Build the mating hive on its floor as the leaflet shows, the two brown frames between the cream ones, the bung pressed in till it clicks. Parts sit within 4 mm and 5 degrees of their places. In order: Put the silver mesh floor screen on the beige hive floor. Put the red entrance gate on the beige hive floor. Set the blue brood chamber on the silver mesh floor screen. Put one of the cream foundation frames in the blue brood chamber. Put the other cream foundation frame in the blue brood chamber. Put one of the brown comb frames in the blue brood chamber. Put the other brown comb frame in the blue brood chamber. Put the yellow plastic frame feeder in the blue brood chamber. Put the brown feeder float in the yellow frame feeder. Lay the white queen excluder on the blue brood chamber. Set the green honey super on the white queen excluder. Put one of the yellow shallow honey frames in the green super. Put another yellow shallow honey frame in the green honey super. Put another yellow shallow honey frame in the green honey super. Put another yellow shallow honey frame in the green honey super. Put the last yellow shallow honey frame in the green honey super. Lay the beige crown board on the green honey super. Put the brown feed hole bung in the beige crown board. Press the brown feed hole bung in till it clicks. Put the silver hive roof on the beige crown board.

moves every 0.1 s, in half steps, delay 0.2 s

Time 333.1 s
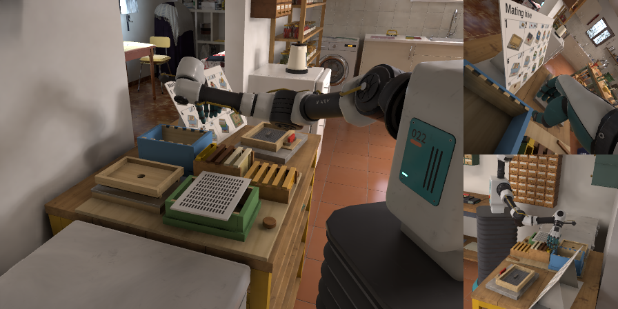C525 R470599533509599511522487597031t515524624i521570625m504570625r488571622l472573609e536573477

B511509543
B508506529
B503503514
hold
hold
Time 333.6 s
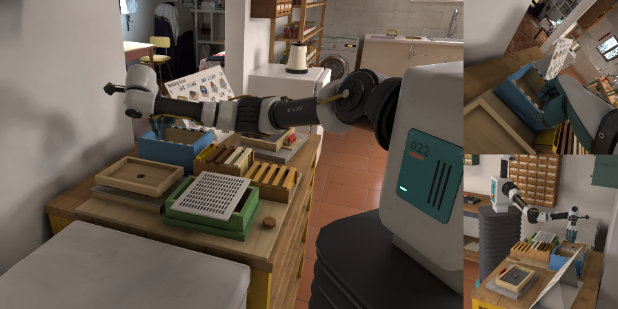C525 R445599509508599512509487599031t515524624i521570625m504570625r488571622l472573609e518573463

hold
hold
hold
hold
hold
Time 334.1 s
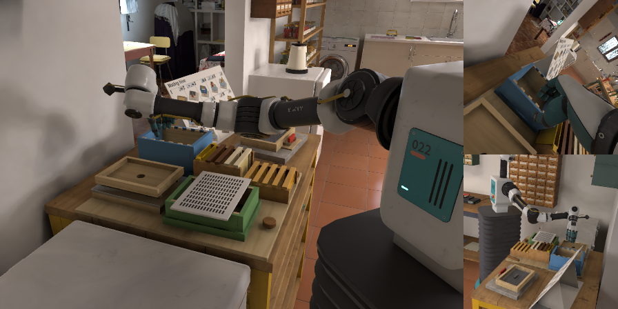C525 R446599510507599512509487599031t515524624i521570625m504570625r488571622l472573609e518573463

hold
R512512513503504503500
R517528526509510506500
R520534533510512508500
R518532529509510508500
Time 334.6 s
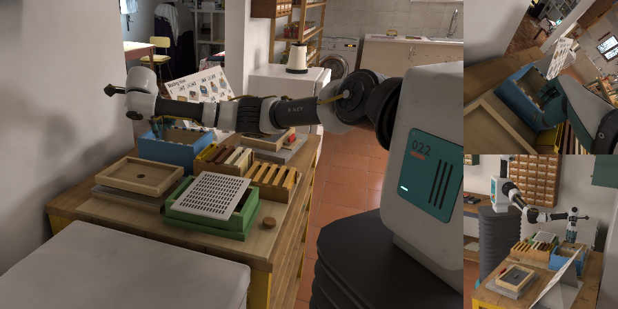C525 R447602513506599515512485598031t515524624i521570625m504570625r488571622l472573609e520573464

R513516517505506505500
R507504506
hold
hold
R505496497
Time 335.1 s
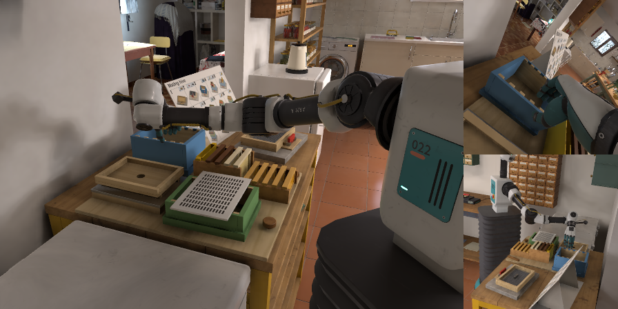C525 R449607517503598518518481597031t515524624i521570625m504570625r488571622l472573609e523573466

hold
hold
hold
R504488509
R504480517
